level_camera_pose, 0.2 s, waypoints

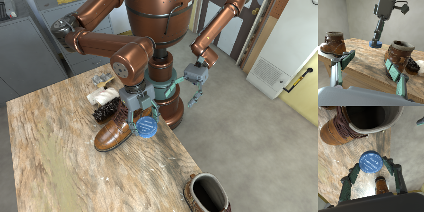R -57 563 322, 10 99 -14, 79 0 61, 83. L 72 576 453, -58 15 -80, -78 18 60, 109. Camera 728, -1 81 58, 100 1 0
R486641331510599486579500561083 L518644363442515420422518560109

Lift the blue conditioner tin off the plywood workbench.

R501637336513598488570500572073 L515644357450507414414510551109
